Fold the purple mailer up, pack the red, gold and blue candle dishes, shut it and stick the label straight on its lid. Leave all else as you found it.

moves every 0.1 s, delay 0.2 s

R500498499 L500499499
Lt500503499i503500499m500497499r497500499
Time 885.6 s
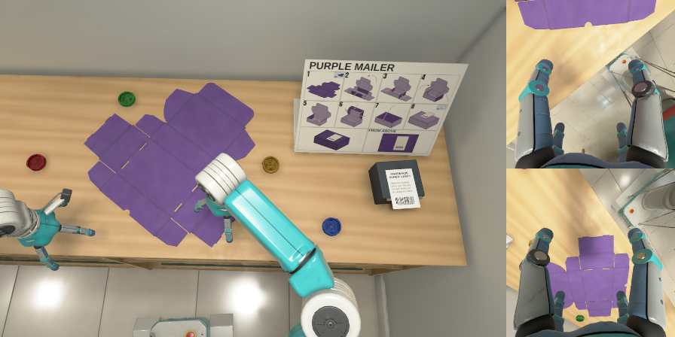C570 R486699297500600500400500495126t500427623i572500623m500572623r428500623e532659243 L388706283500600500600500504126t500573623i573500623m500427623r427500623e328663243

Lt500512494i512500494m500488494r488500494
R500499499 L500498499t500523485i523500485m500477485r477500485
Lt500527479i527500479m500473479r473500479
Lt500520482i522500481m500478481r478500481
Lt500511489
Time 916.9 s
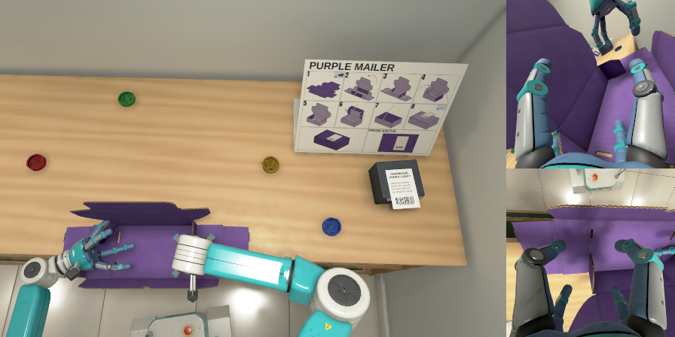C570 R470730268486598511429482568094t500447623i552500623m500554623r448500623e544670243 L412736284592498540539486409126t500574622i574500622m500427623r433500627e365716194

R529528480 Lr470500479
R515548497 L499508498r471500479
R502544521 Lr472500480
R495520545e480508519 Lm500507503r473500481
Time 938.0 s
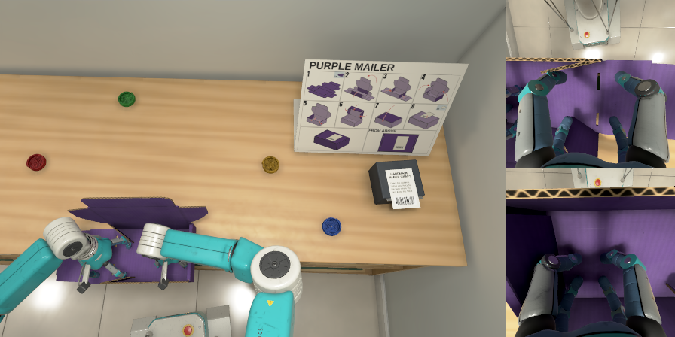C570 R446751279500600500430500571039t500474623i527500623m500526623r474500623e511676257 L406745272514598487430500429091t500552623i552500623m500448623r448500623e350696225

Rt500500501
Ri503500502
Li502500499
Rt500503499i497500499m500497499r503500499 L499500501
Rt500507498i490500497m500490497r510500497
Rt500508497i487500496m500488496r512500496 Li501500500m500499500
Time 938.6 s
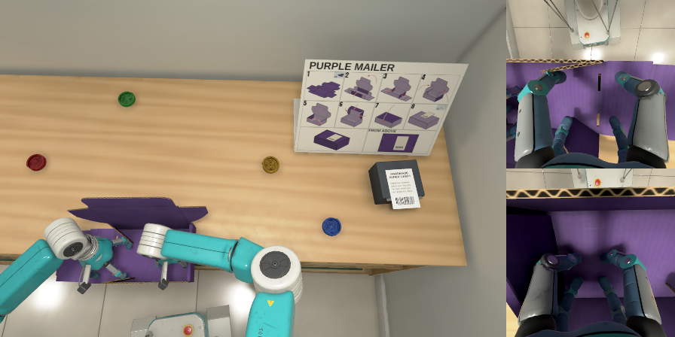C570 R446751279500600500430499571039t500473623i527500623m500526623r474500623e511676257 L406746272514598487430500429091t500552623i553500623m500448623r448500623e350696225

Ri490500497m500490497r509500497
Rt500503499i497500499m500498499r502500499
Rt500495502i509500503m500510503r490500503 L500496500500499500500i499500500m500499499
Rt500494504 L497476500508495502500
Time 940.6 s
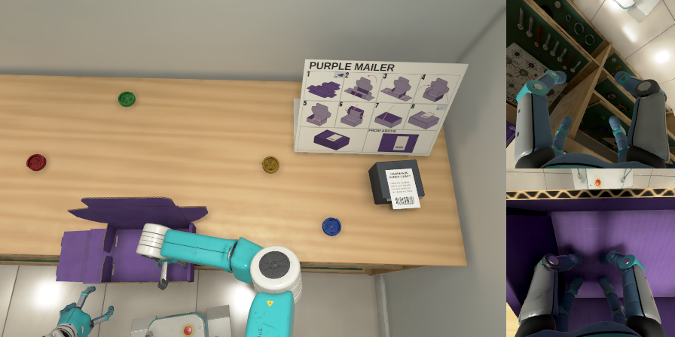C570 R446751279500600500430500571040t500473623i526500623m500526623r475500623e511676257 L387775244504590544494544411092t500552623i553500623m500447623r448500623e328716176

L499472521500504502500
Rt500497502i507500502 L497457507500510505500
Rr496500502 L494448505501520509500e476482525
Rr497500502 L492445508498528510500e472476533
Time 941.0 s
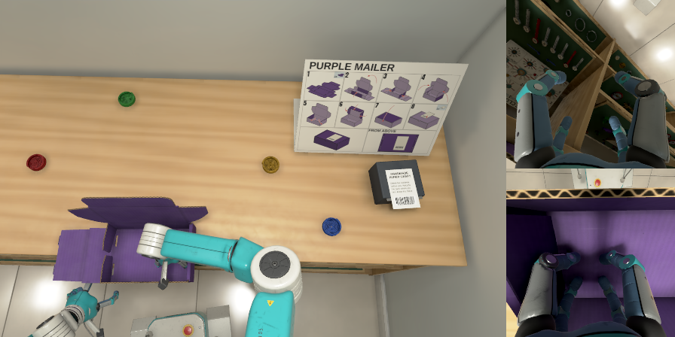C570 R446751279499600500430499571042t500471623i526500623m500526623r472500623e511676257 L387769253504590544488544411091t500552623i553500623m500448623r448500623e327713185

Rt500499501 L490444510489534505500m500498500e471468539
Rr498500501 L490444513482536500500
Rt500500501i505500501r499500501 L493450520482530497500m500498499
Rt500500501 L497461529483522497500
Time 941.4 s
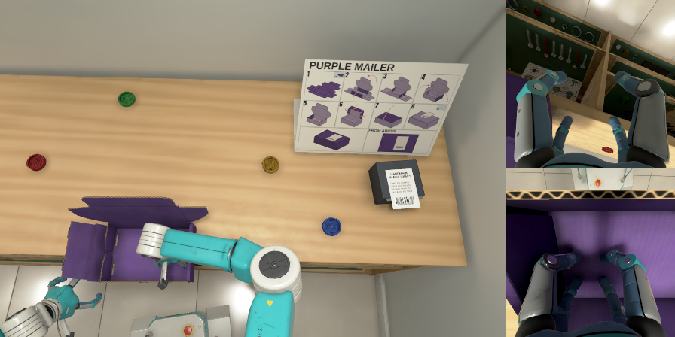C570 R446751279500600500430500571042t500471624i527500624m500527624r472500624e511676257 L383746256513594532448534422091t500552623i553500623m500448624r448500623e314700202

Rt500501500i504500501r500500501 L498471540485515497500
Rm500504502 L499479543489509497500
Rt500501499m500503501 L500489527494504498500m500498500
Rt500502499i502500500r501500500 L500496509
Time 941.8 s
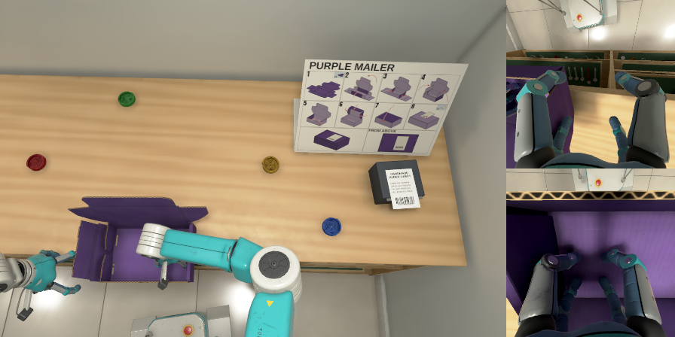C570 R446751279500600500430500571042t500472624i529500624m500527624r472500624e511676257 L381731269523597504427520435091t500552623i553500623m500448623r448500623e317687220

hold
Ri501500501r502500500
Ri500500501 L505498501500499499500
Rt500501500m500502501 L523489503499495498500
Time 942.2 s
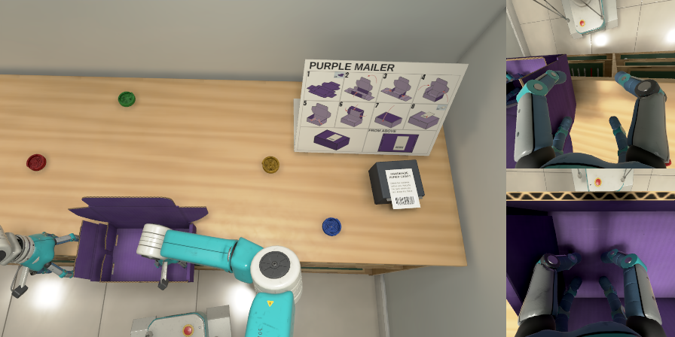C570 R446751279500600501430499571041t500473623i529500623m500527623r472500623e511676257 L381729273524597500426518436092t500552623i553500623m500447623r448500623e319686222

Ri499500501r503500500 L541484504498492496500
L546497503498494496500
Ri498500501r504500500 L540515501499498496500
L530531500m500498500
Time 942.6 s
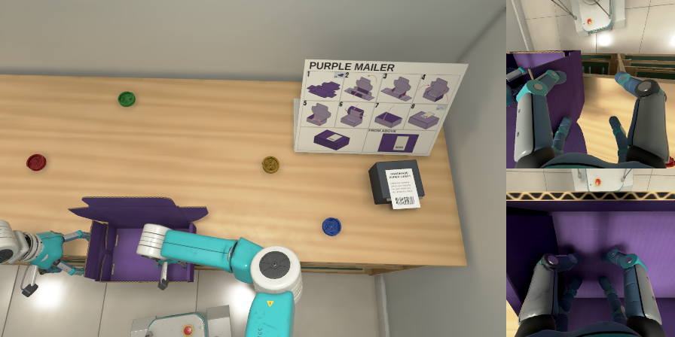C570 R446751279500600501430499571040t500474623i529500623m500527623r472500623e511676257 L393725274528596500431520430092t500552623i553500623m500448623r448500623e328687226

Ri497500501m500501501r505500500 L520536500500500500500t500496500i497500500m500502500r504500500
L512527500500500505500t500494500i491500500m500509500r507500500
Ri497500500r506500499 L507515500500500510500t500485499i478500498m500523498r521500498
Ri496500500 L504508501500500514500t500475495i463500491m500538491r536500491
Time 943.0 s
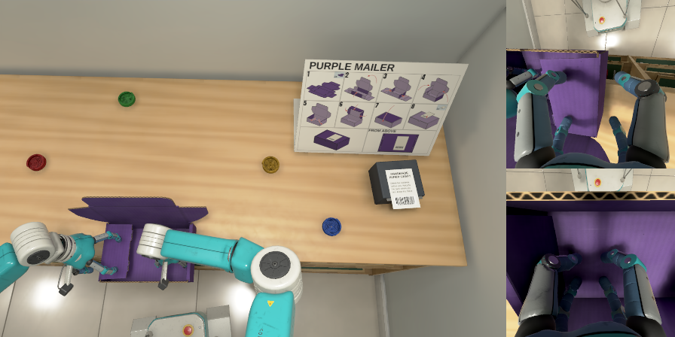C570 R446751279500600501430499571040t500474623i528500624m500527624r472500624e511676257 L405738274530596500433521429089t500551623i551500623m500448623r449500623e337692226

L503506501500500515500t500474493i463500488m500538488r536500488
Rr501500500 L502507500500500513500t500504501i508500502m500493502r495500501
Rm500501500r498500500 L504507499500500511500t500507503i519500506r492500503
Ri497500500 L504508499500501509500t500510503i526500507m500474507r489500503
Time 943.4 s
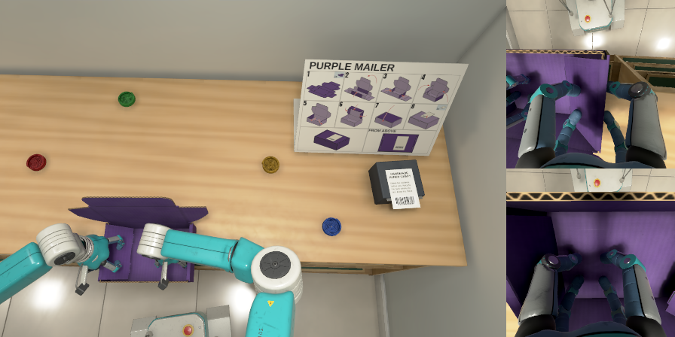C570 R446751279499600500430499571039t500474623i527500623m500526623r477500623e512676257 L405742275510600500430507429037t500531620i519500616m500481617r470500620e344689231

Rr497500500 L501508500500500509500t500501502i506500502m500487503r498500502
Rt500499500 L499507500499500509500t500493499i487500498m500511498r510500498
Rm500501501r497500501 L498506500500500509500i483500497m500517497r512500498
L497505501500500507500t500494498m500516497
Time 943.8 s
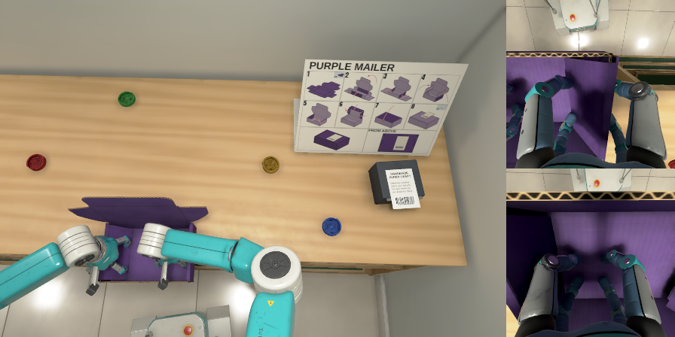C570 R445751278499600500430499571039t500474623i526500623m500526623r475500623e511676257 L406746274496600500430497429069t500539624i541500624m500457624r461500624e351688232

L498504500500500505500m500509498
Rr497500501 L498503500t500498499i494500498m500507498r505500498
L497502500500500500500t500497499i494500498m500506498r506500498
L497502500500500498500t500497499i494500498m500507498r506500498
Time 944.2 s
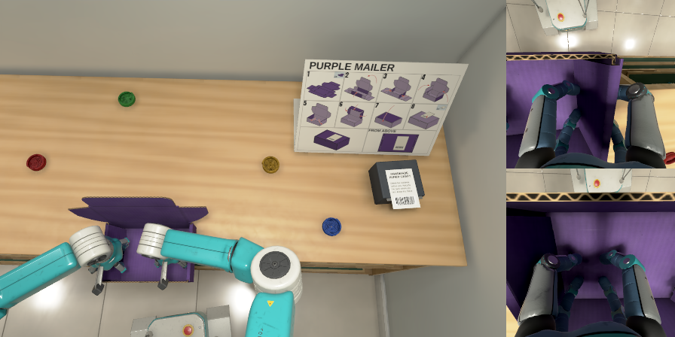C570 R445751278499600500430499571039t500474623i526500623m500526623r475500623e511676257 L405748274486599500430490429046t500532622i527500621m500473622r470500622e354687233

Rr496500501 L497501500500500497500t500497499i493500498m500507498r506500498
L496501500500500496500t500497499i492500498m500508497r507500498
Rt500499501m500500501 L495502500500500494500t500497499i491500497m500509497r508500498
Rr496500502 L494502500500500493500t500496499i490500496m500511496r508500497
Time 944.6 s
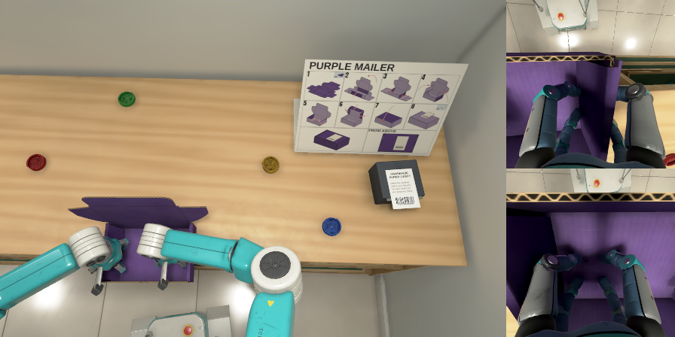C570 R445751278499600500430499571039t500474623i526500623m500526623r475500623e511676257 L405748275491600500430494429041t500528621i526500621m500474621r473500621e351688232

L494502500500500491500t500496499i488500496m500512496r509500497
L493502500499500489500t500496499i487500495m500513495r510500497
L492502500499500488500t500496499i486500495m500514495r510500497
L492502500500500486500i485500494m500515494r510500497
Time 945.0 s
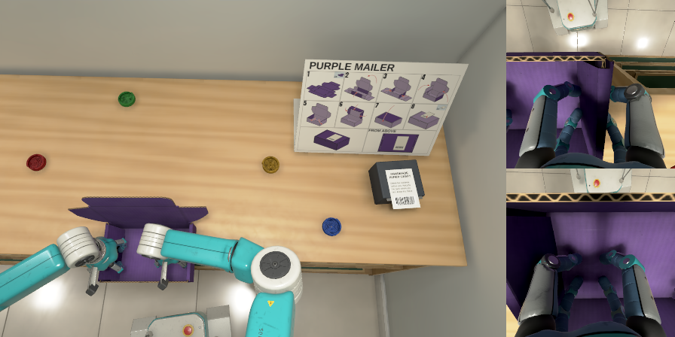C570 R445751278499600500430499571039t500474623i526500623m500526623r474500623e511676257 L404749275506600500429504430037t500525620i525500621m500475621r476500619e345691229

Rr496500502 L492502499500500486500t500496499i484500493m500516493r510500496
L494501499500500491500i483500492m500517492r511500495
Lt500497499i482500492m500517492r511500496
Rt500498500r495500501 L496500500t500497498i482500491m500518491r512500495
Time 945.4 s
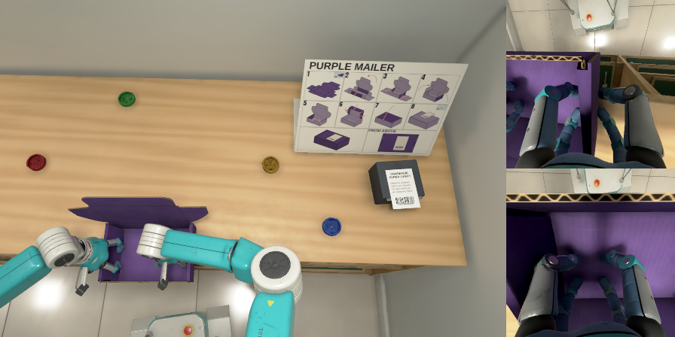C570 R445751278499600500430499571039t500474623i526500623m500526623r474500623e511676257 L403749275523597500431517430032t500521619i524500621m500476621r479500619e338694225

Lt500496498i482500491m500518491r513500494
Ri498500499 Li481500490m500519490r514500493
Lt500497499i481500490m500519490r515500493
Lt500496498i480500489m500520489r516500492
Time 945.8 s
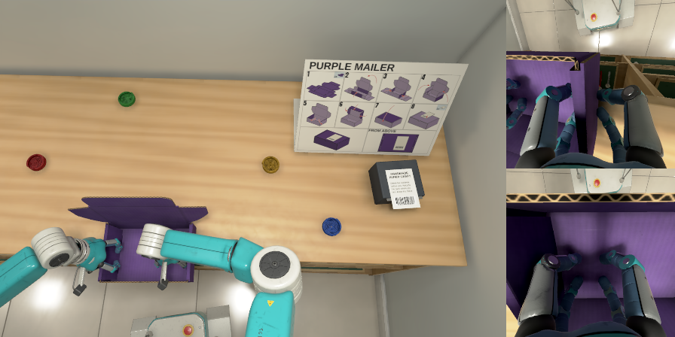C570 R445751278499600500430499571040t500473623i526500623m500526623r474500623e511676257 L403749275524597501431518430028t500519618i522500620m500478620r480500619e337694224

Ri501500500 Lt500496498r517500491
Rr495500502 L497499500499500500500t500496498i481500490m500519490r517500491
Lt500496498i481500490m500518490r518500490
Lt500496498m499518489r518500489
